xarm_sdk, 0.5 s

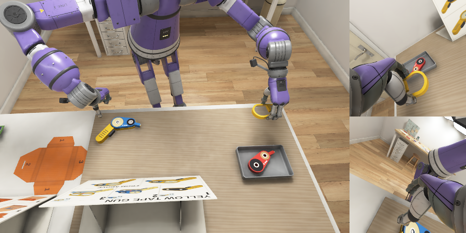R 203 -378 877, 0 0 -100, -87 49 0, 70, tips 15 4 124, 24 89 126, 6 89 125, -10 41 66. L 559 201 947, 0 0 -100, -96 27 0, 52, tips 14 -11 124, 23 -79 125, 7 -77 126, -11 -43 56. Base. Camera 854 -337 1591, -53 25 -81, 43 90 0
right.set_servo_cartesian([202.8, -378.2, 877.5, 180.0, 0.0, -119.6])
right.set_gripper_position(623)
right.move_thumb(15.4, 3.9, 124.1)
right.move_index(23.9, 89.3, 125.5)
right.move_middle(6.3, 89.3, 125.3)
right.move_ring(-10.2, 40.7, 65.7)
left.set_servo_cartesian([559.4, 201.3, 947.2, -179.9, -0.2, -105.6])
left.set_gripper_position(464)
left.move_thumb(14.5, -11.0, 124.4)
left.move_index(23.5, -79.5, 125.4)
left.move_middle(6.5, -77.4, 125.7)
left.move_ring(-10.7, -43.4, 56.1)
base.move(0.0, 0.0, 0.0)

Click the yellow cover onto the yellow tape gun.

right.set_servo_cartesian([202.8, -377.3, 877.7, 180.0, -0.1, -119.6])
right.set_gripper_position(625)
right.move_thumb(15.3, 3.6, 124.0)
right.move_index(24.0, 89.1, 125.5)
right.move_middle(6.4, 89.1, 125.2)
right.move_ring(-10.2, 40.7, 65.8)
left.set_servo_cartesian([559.6, 202.5, 947.0, -179.9, -0.2, -105.5])
left.set_gripper_position(332)
left.move_thumb(19.2, -63.0, 105.5)
left.move_index(20.9, -50.5, 118.2)
left.move_middle(5.6, -52.1, 117.3)
left.move_ring(-10.7, -43.5, 56.1)
base.move(-56.1, -45.0, -7.9)
